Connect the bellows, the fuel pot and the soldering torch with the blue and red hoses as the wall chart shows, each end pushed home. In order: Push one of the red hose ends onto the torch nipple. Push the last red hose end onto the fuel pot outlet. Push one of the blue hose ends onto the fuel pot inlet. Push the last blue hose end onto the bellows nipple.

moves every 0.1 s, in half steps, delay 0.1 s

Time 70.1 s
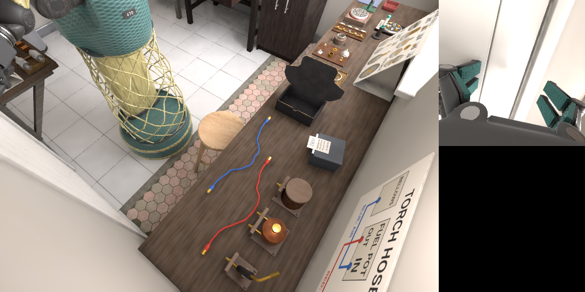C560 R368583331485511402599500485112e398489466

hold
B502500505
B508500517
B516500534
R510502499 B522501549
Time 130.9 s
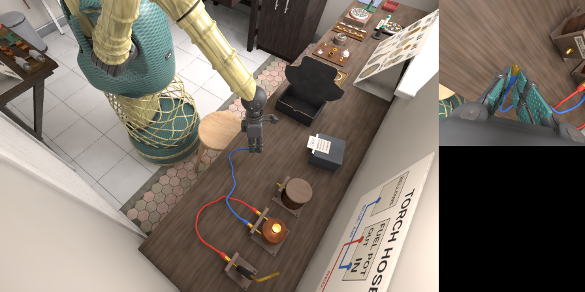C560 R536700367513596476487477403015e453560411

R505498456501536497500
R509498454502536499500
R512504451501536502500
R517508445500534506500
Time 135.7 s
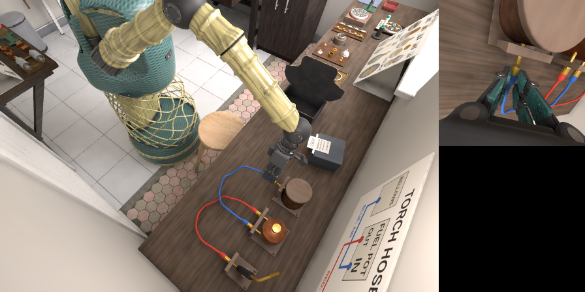C560 R549705338478594473443466426015e480585407

R510504492
R510504492
R508504493
R510504492
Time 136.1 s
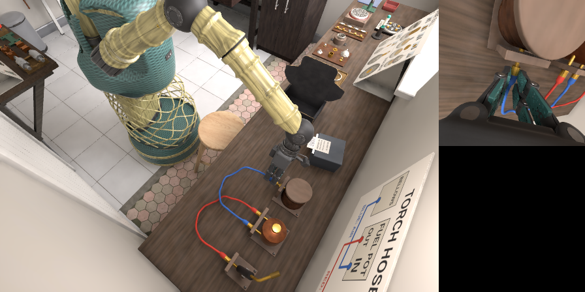C560 R550705337478594474443466426015e480586406

R512502492
R513504489
R513504489
R515504488
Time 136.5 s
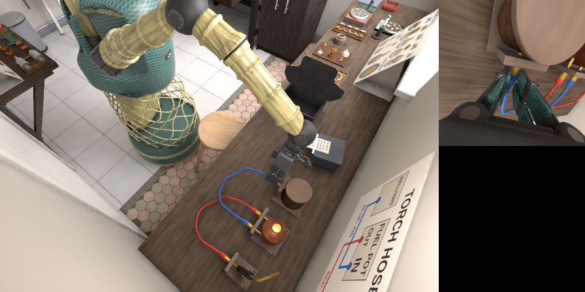C560 R551705336477594474443466426015e481588406

R516504486
R516504486
hold
hold
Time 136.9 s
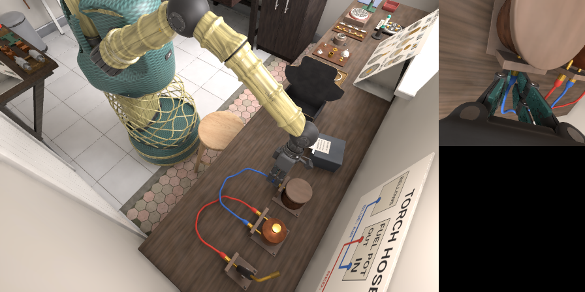C560 R552705335477594475443466426015e482590405

R504504494
R500504500
R498504501
hold
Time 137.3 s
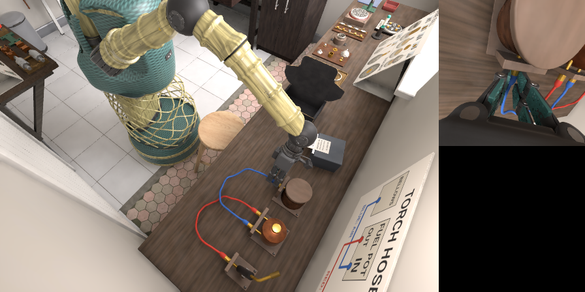C560 R552705335478594473443466426015e482588405

hold
R502504499500500500500
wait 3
R502504499500500500515
hold
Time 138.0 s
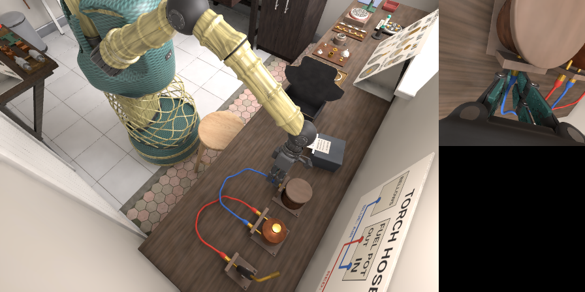C560 R552705335478594473442466426015e481588406

hold
hold
hold
hold
R501494502
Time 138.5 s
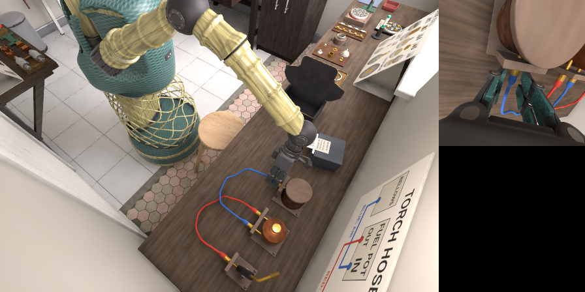C560 R552705335479594473442466426030e481588406

R503482508503500501503
R505470513
R505466513
R504474511
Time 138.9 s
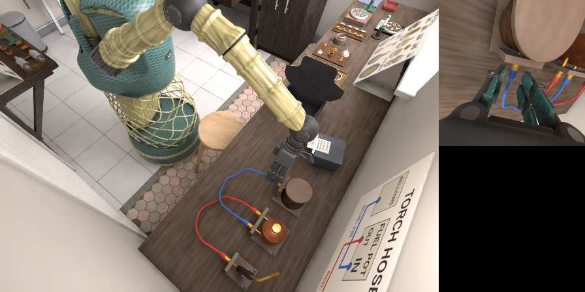C560 R552701337478594474443466426033e480586407

R503482508499500498511
R498480511500500494500
R489470517500498487517
R481460524500498477500
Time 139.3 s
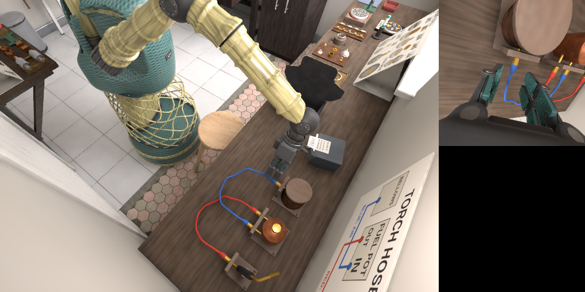C560 R552694340481595474442468426047e477581409

R475456526502496470523
R473454525501496466500
R470452523502496463525
R467450527502494463500
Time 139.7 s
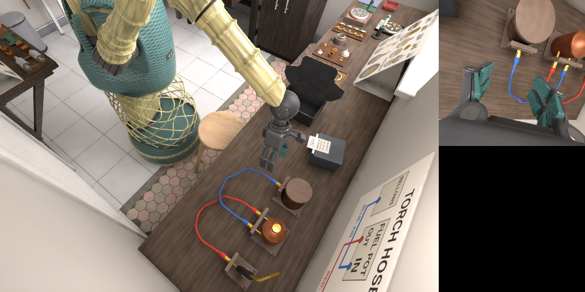C560 R547684347504596473438481424082e462565412

R469452526502494465518
R476460521502496470500
R483470519500498477506
R495482517501498485500
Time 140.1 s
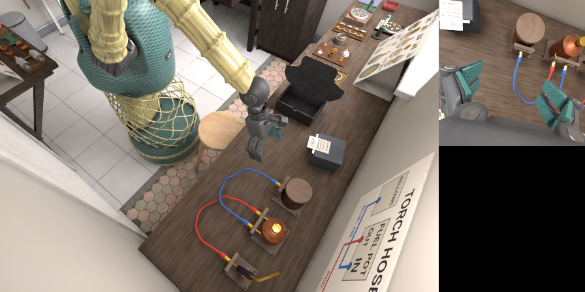C560 R540673352530592474438498421110e441552413

R502490512501498491500
R500498500501500496500
R499502496
hold
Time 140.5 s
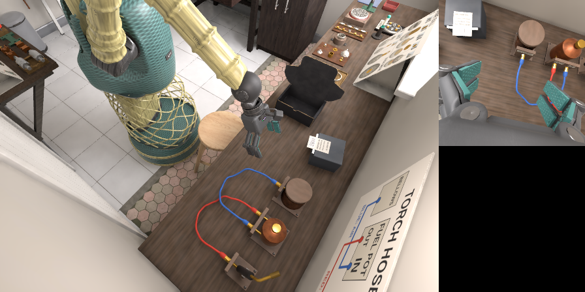C560 R539671354536590474439502421112e435549413

hold
hold
hold
hold
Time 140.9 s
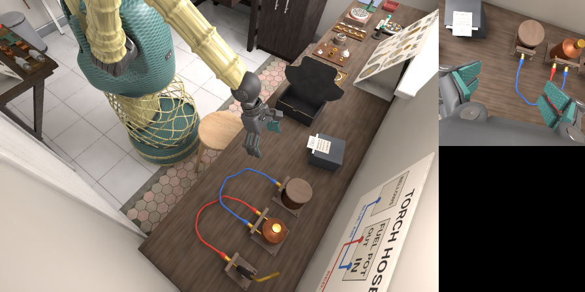C560 R539671354535590474439502421112e435549413

hold
hold
hold
hold
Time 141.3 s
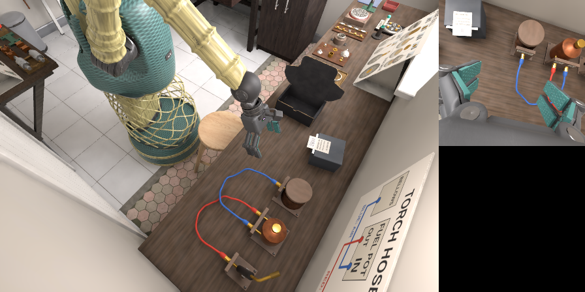C560 R539671354535590474439502421112e435549413

hold
hold
hold
hold
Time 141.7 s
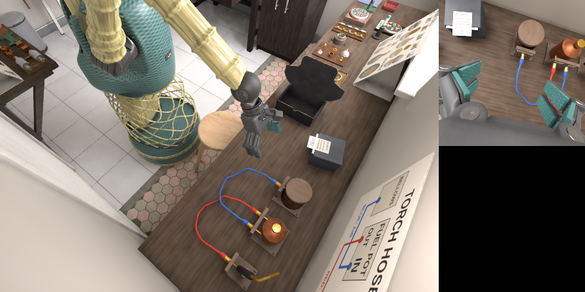C560 R539671354535590474439502421112e435549413

done
